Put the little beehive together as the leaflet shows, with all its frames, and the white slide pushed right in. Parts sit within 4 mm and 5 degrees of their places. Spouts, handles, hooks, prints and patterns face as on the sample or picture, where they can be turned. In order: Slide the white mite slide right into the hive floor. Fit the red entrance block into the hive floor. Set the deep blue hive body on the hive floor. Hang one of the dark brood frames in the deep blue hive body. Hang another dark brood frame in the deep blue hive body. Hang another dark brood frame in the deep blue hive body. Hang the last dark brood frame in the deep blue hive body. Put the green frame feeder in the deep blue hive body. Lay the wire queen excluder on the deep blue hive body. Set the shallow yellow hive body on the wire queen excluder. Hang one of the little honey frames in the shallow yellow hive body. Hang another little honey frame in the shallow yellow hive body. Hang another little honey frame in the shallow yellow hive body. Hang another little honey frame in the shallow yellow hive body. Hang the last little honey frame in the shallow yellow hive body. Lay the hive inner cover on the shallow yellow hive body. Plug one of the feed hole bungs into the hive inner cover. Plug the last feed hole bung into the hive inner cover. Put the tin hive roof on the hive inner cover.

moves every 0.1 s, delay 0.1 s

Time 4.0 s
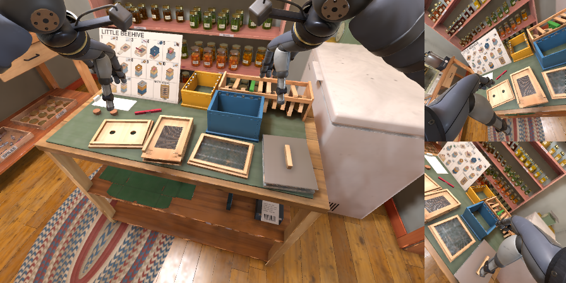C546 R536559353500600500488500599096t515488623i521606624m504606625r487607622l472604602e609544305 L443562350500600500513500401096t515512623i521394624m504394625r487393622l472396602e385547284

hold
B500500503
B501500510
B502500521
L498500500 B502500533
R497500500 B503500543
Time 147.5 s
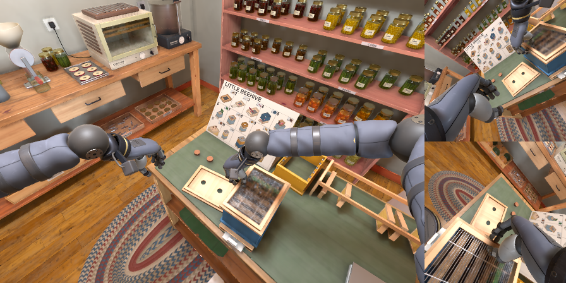C546 R524650343529595485426532560014t516531624i524560625m507560625r489543556l478542551e597564312 L456621336500600500439500421024t515473624i521434625m504434625r488433622l472432609e377571269

R503502500
R503502500500500501500
R502502500500500503500
R502503499500500504500t501516495i499492498m500492497
R502502499500500504500
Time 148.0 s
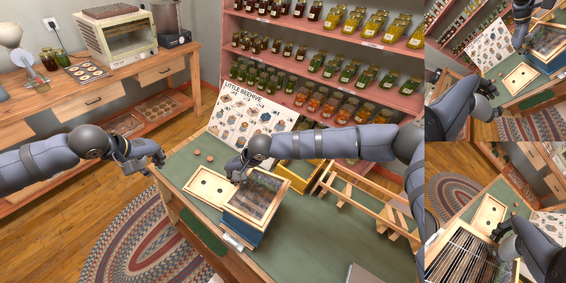C546 R525651344525596485425529560010t516534624i523557625m506560626r489543556l478541551e600565311 L456621337500600500439500421024t515473624i521434625m504434625r488433622l472432609e377571269

hold
hold
R500498499
R500494499
R500491501t501515495m499491496
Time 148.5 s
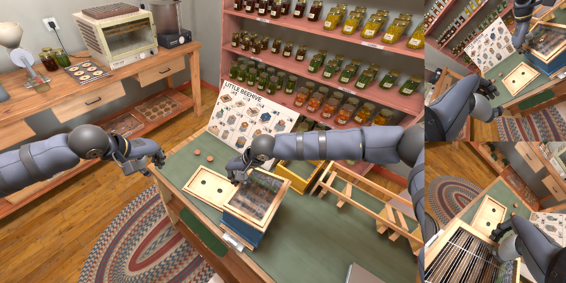C546 R525651343523596485425527560010t516534624i524557625m506560626r489543556l478541551e601565310 L456621336500600500439500421024t515473624i521434625m504434625r488433622l472432609e377571269

R500490501
R500494500500500500500
hold
hold
R500499499
hold
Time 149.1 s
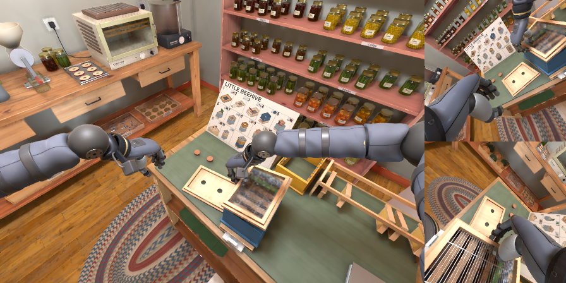C546 R525648343523596485425527560009t516534624i524557625m506560626r489543556l478541551e602564309 L456621336500600500439500421024t515473624i521434625m504434625r488433622l472432609e377571269

R500499499502500501500
R500499499504500503500e506499496
R500499498505500504500
R500499498505500504500
R500499498504500504500
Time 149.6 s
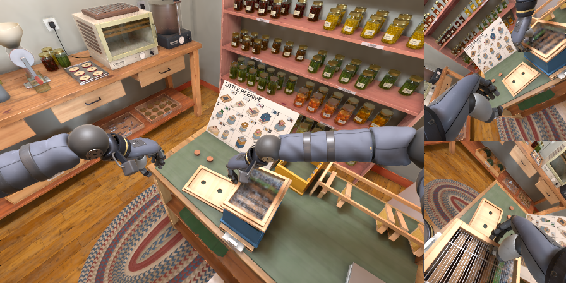C546 R525648343517598492423518561009t516534624i524557625m506560626r489543556l478541551e605565307 L456622336500600500439500421024t515473624i521434625m504434625r488433622l472432609e377571269

R500498498504500504500t501514495m500490495
R500499498505500503500
R500500497504500503500
R500502499
R500505500
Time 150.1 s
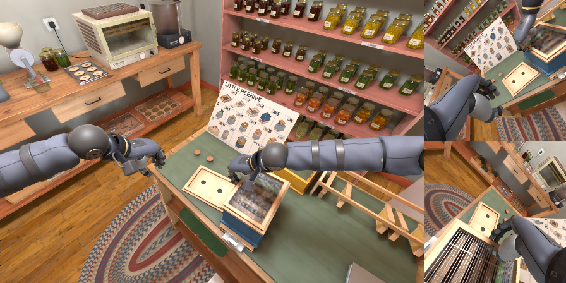C546 R525648343511599499422509562010t516533624i524556625m507560626r489543556l478541551e608567304 L456622337500600500439500421024t515473624i521434625m504434625r488433622l472432609e377571269

R502505500
R503503500
R503502500500501501500
R502502500500501503500
R502502500500500504500
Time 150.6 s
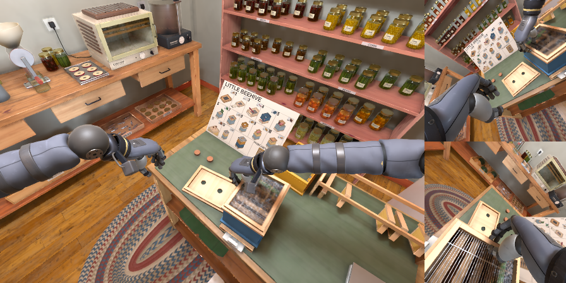C546 R526651343509600499423507563010t516533624i524556625m507560626r489543556l478541551e609568303 L456622336500600500439500421024t515473624i521434625m504434625r488433622l472432609e377571269

R502502500501500504500
R500501499
R499500499
hold
hold
hold
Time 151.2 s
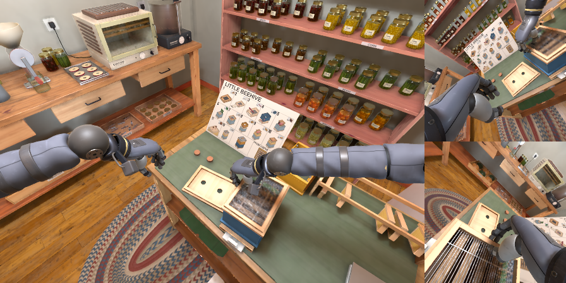C546 R526651343505600500422504563009t515533624i524556625m507560626r489543556l478541551e611569301 L456622336500600500439500421024t515473624i521434625m504434625r488433622l472432609e377571269

hold
Rt500507498i499497499m499495498
R500499500t500499500i500499500m500499500
R500498500t500498500i500502500m500502500
R500498500t500497500i500503500m500503500
Rt500497500i500505500m500505500
Rt500495500i500508500m500506500r500499502l500499501
Rt500497500i500507500r500498505l501498505
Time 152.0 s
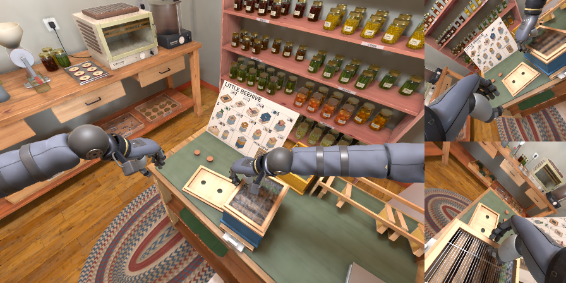C546 R526651343505600500422504563017t515530624i524561625m506564626r489543556l478541551e611569301 L456622337500600500439500421024t515473624i521434625m504434625r488433622l472432609e377571269

Rr500499504l501499504
R500499500r501497504l501498504
R500493500r501498504l501499504
R500487500
R500484500r500500502l500501503e503489500
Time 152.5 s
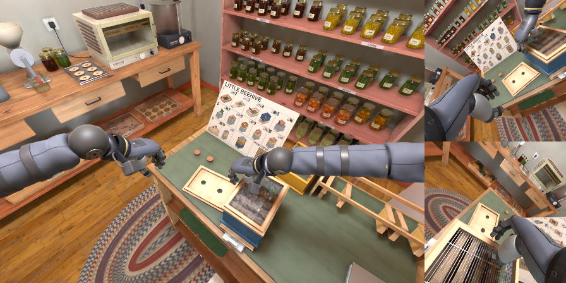C546 R526649343505600500423504563025t515527624i524566625m506567626r490539563l479538557e611567301 L456622336500600500439500421024t515473624i521434625m504434625r488433622l472432609e377571269

R500485499r500500502l500500501e503489500
R500491499l500500501
Rr500501501
hold
R500500500
hold
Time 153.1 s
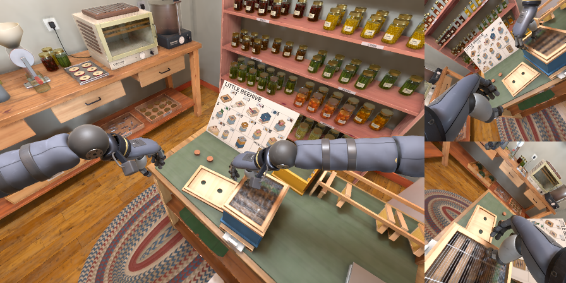C546 R526644342505600500422504563025t515527624i524566625m506567626r491540566l479539559e612564301 L456621336500600500439500421024t515473624i521434625m504434625r488433622l472432609e377571269

R500499500 L500501500
Re501501500 L500503500e500504500
L500506499e500507500
Re502504499 L500508500e500509500
Re502504499 L500510500e500510500
R500499500e503506499 L500513500e500513500
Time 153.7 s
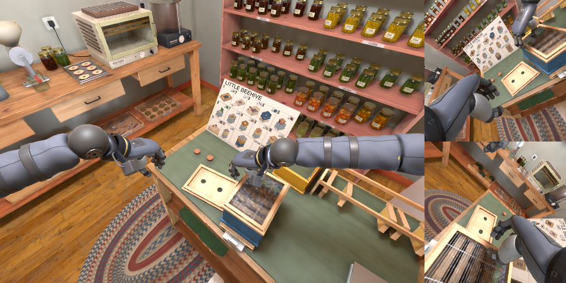C546 R526641343505600500422504563025t515527624i524566625m506567626r490540566l479539559e613563301 L456621337500600500439500421024t515473624i521434625m504434625r488433622l472432609e377572269

Re503507498 L500515500e500515500
Re503508498 L500516500e500517500
Re503509498 L500518500e500518500
Re503510498 L500519500e500519500
Re503509498 L500520500e500519500
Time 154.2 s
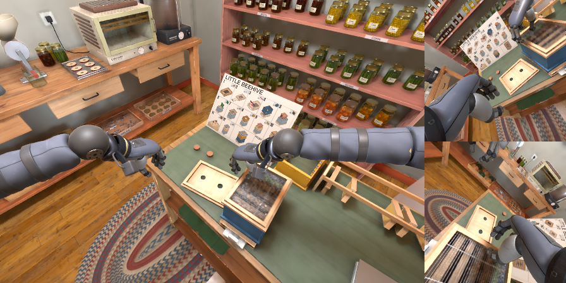C546 R526632343505600500422504563025t515527624i524566625m506567626r490540566l479539559e614559300 L456622337500600500439500421024t515473624i521434625m504434625r488433622l472432609e377573269

Re503510498 L500521499e500520500
Re503511497 L500521499e500521500
Re503511497 L500521500e500521500
Re502511498 L500521500e500521500
Re502512498 L500521500e500521500
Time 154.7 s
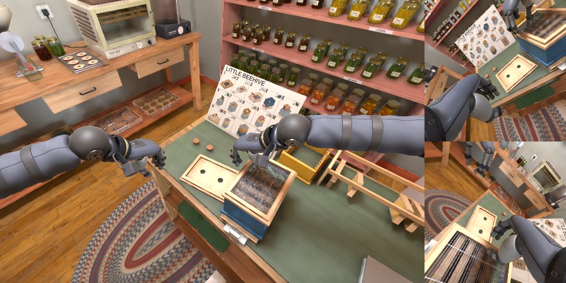C546 R526620343505600500422504563025t515527624i524566625m506567626r490540566l479539559e616554299 L456622336500600500439500421024t515473624i521434625m504434625r488433622l472432609e377573269

Re502512498 L500520500e500521500
Re502512498 L500519500e500520500
Re502512498 L500518500e500519500
R500500500e501511498 L500516500e500518500
Re501510498 L500514500e500516500
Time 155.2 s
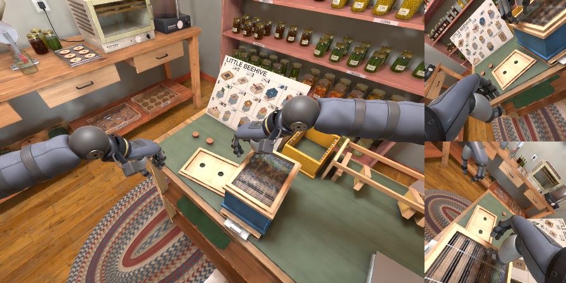C546 R526609342505600500422504563025t515527624i524566625m506567626r490540566l479539559e616549298 L456622337500600500439500421024t515473624i521434625m504434625r488433622l472432609e377573269

Re501508498 L500512500e500513500
Re501506499 L500510500e500510500
R500501500e501505499 L500508499e500508500
L500506499e500506500
L500504500
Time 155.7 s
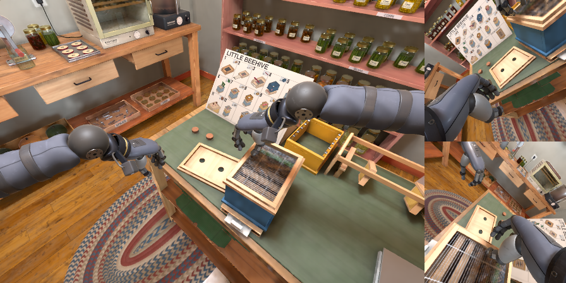C546 R526603343505600500422504563025t515527624i524566625m506567626r490540566l479539559e616546298 L456621336500600500439500421024t515473624i521434625m504434625r488433622l472432609e377572269

hold
hold
hold
Rt500499501i500502501
Rt500492502i500510502m500505501r500499504l500500501
Rt500479502i499520502m499517502r499500523l501497511
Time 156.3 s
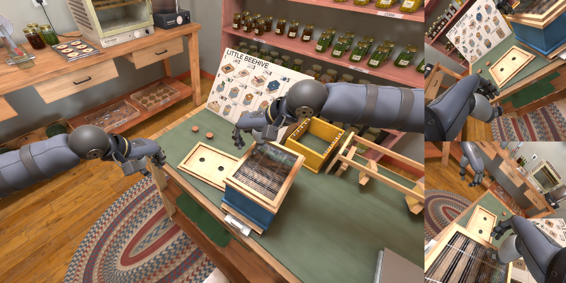C546 R526603343505600500422504563026t515526625i524568626m506567626r491540566l479539559e616546298 L456622337500600500439500421024t515473624i521434625m504434625r488433622l472432609e377571269

Rt500470500i498531499m498530501r496523549l500507536
Rt500470497i498528497m498531499r496555550l495539547
Rm498522497r497565528l492561531
Ri499507498r501539506l494550508
Rr501518498l498528493
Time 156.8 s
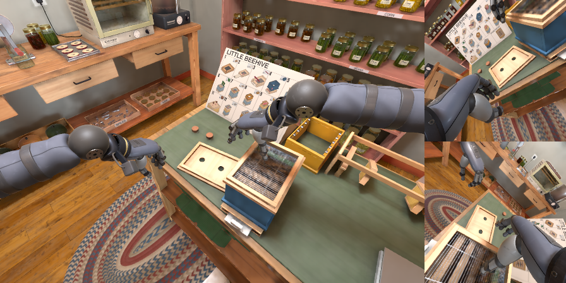C546 R526603343505600500422504563096t515489623i521605624m504606625r487600622l472592608e616546298 L456622337500600500439500421024t515473624i521434625m504434625r488433622l472432609e377572269

Rm500501500r501506499l500512494
R503499501500498500500t500511501i500492501m500492500r500493500l500484503
R509498504499493500500t500516501i500488501m500488500r500488500l500475505
R515497507497489500500t500514501i500487501m500488500r500489500l500494503
R520495509496485499500t500512500i500489500m500488500r500489500l501498501
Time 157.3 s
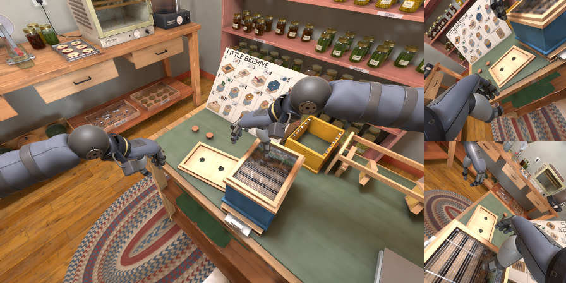C546 R528602344505600499418505557080t515501624i521595625m504597625r487595622l472581609e618546297 L456622337500600500439500421024t515473624i521434625m504434625r488433622l472432609e377572269

R524494511496483498500t500513500i500489500m500488500r500489500l501492500
R525494512496482498500t500512500i500490500m500488500r500489500
R524494512496481498500t500511500i500489500m500488500r500488500l500490500
R524494511496481497500t500509500i500488500m500488500r500488500
R524494511496482497500t500509500i500488500m500488500r500488500l500496500
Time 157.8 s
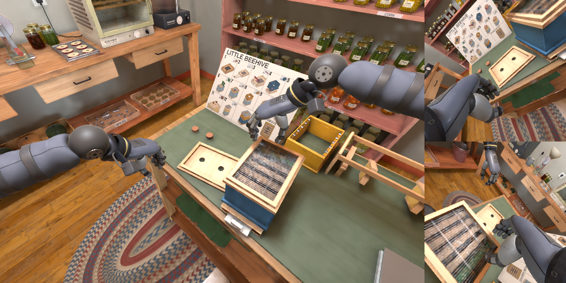C546 R543599350511599493404512524041t515520625i521576626m504576625r488576622l473572609e618548296 L456622337500600500439500421024t515473624i521434625m504434625r488433622l472432609e377572269

R524495511497482497500t500502500i500498500m500499500r500495500l500500499
R524495511497481496500t500501500i500497500m500498500r500497500l500499500
R524494511497481496500t500502499i500497499r500498500e488495512
R524495511498482496500t501509498i500492499m500495499e489493510
R524497511498482495500t500501500i500499500m500499500
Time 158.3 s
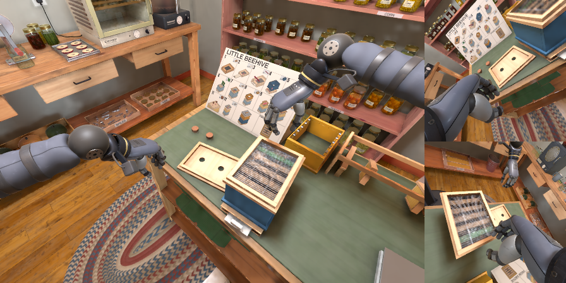C546 R555596356518598492402518492030t515525624i521568625m504571625r488568622l473570609e614547300 L456622337500600500439500421024t515473624i521434625m504434625r488433622l472432609e377571269

R524499511498482495500t500505500i500498500m500499500
R524503511498482495500t499498501i500502500m500499500
R525508510498482495500i500501500m500498500
R524513510499482495500
R524521510500482495500
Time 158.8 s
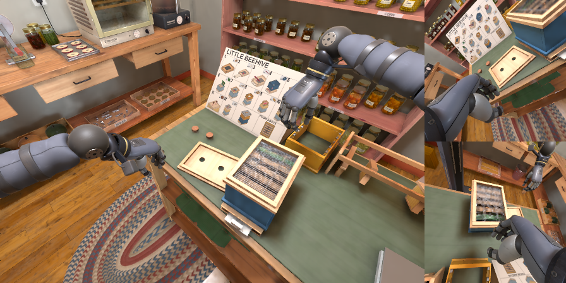C546 R570598363530596498414526456025t515527624i521567625m504568625r488568622l473570609e606547307 L456621337500600500439500421024t515473624i521434625m504434625r488433622l472432609e377571269

R524531510500482495500t500499500
R523539510500482495500e488511510
R522544510500483495500
R519542508500485496500
R515534505500488497500
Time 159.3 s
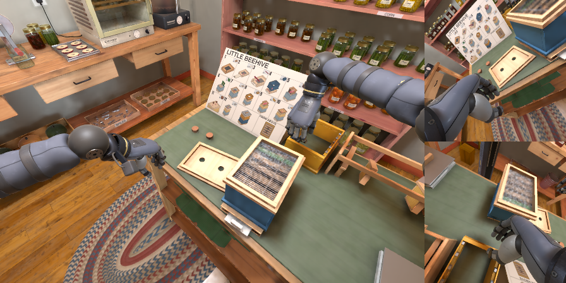C546 R583619368537593508435532431026t515526624i521567625m504567625r488568622l473570609e600554311 L456622337500600500439500421024t515473624i521434625m504434625r488433622l472432609e377571269

R510521504501492498500
R504509502
hold
hold
hold
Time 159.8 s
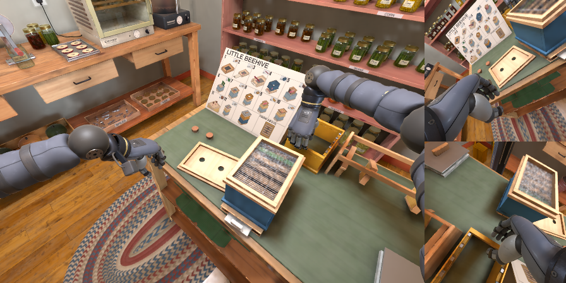C546 R585625370538592511440533427026t515526624i521567625m504567625r488568622l473570609e599557312 L456622337500600500439500421024t515473624i521434625m504434625r488433622l472432609e377572269

R500509499
R500519499
R500525500
R500525500
R500523499
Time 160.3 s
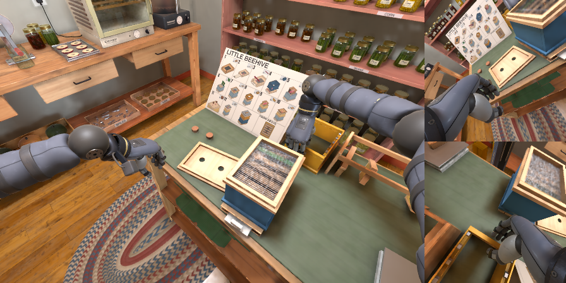C546 R585634369538592511440533427026t515526624i521567625m504567625r488568622l473570609e597562312 L456622337500600500439500421024t515473624i521434625m504434625r488433622l472432609e377571269

R500519499e495507503
R500510500
R500503500
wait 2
Rt500505500i500497500m500496500r500495500l500496500
Ri500496500r500494500l500495500
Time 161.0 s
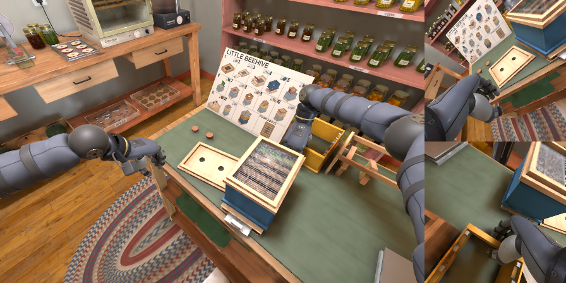C546 R585640369538592511440533427026t515526624i521567625m504567625r488568622l473570609e596564313 L456621337500600500439500421024t515473624i521434625m504434625r488433622l472432609e377571269

Rt500505500i500496500m500495500r500494500l500495500
Rt500505500i500496500m500495500r500494500l500494500
Rt500505500i500496500m500495500r500494500l500494500
Rt500505500i500495500m500495500r500494500l500494500
Rt500499500i500495500m501500500r500499499l500494500
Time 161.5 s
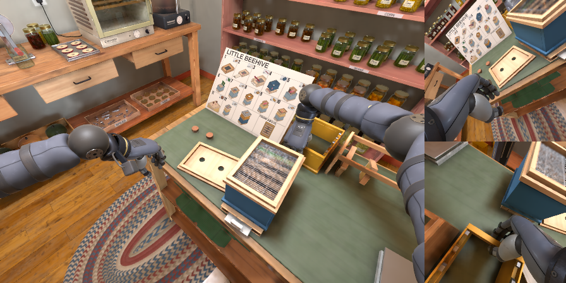C546 R585640369538592511440533427013t515533625i521562625m504560625r487559622l472562610e596564313 L456621337500600500439500421024t515473624i521434625m504434625r488433622l472432609e377571269

Ri500495500m500501500l500494500
Rt501509497i500497499m500497499r500497499l500498500
Rt502522493i499493497m500494498r500498499
Rt503531487i499487494m500491496r501497499
Rt504531486i499485493r501495498
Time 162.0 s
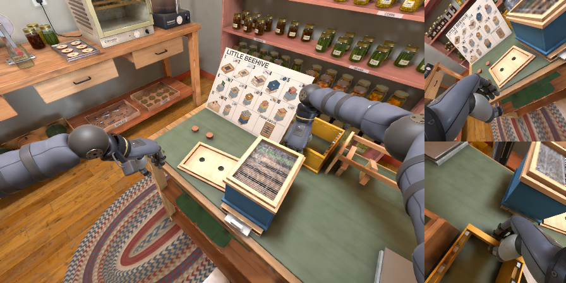C546 R585640369537592511440533427008t515535624i521559625m504559625r487557622l472556610e596564313 L456621337500600500439500421024t515473624i521434625m504434625r488433622l472432609e377571269

Rt503529487i499484493m501491496r501495498
hold
Rm501491496
hold
R500498500
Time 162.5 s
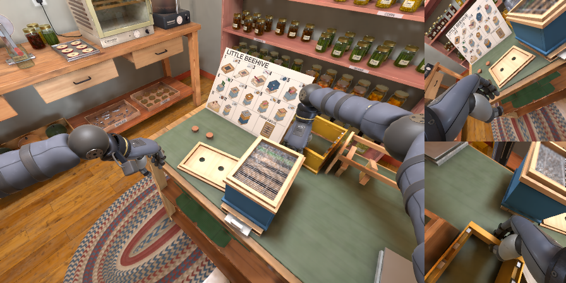C546 R585639369537592511440533427007t515537624i520559625m504558625r488557621l472556610e596564313 L456621337500600500439500421024t515473624i521434625m504434625r488433622l472432609e377571269

R500487500
R500474500
R500460500 L500499499
R499450499
R499446499e509473497
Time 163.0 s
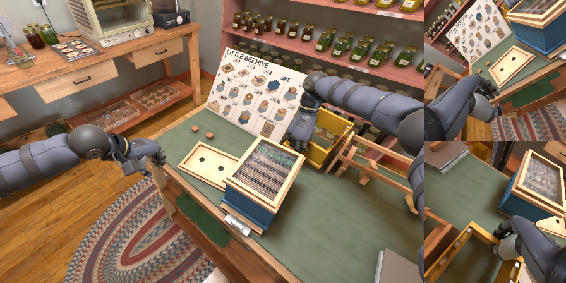C546 R585626369537592511440533427006t516537624i520558625m504558625r488555621l472556610e598559312 L456621336500600500439500421024t515473624i521434625m504434625r488433622l472432609e377571269

R498447498e506474496
R497447497e504476497
R495447496500500499500e502477497
R493447494t502528487r500498499e501477497
R492448492e500476497
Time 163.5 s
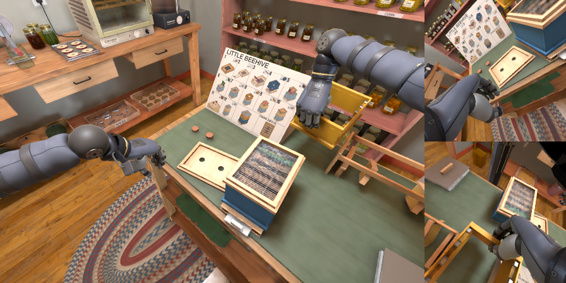C546 R583594367537592511440533427006t516537624i520558625m504557625r488555621l472556610e602543309 L456621336500600500439500421024t515473624i521434625m504434625r488433622l472432609e377571269

R489449490501500498500e499470495
R485452487501499498500e497464494
R480456482e497463491
R475461478501499499500e498466489
R469474472501498498500e500473488
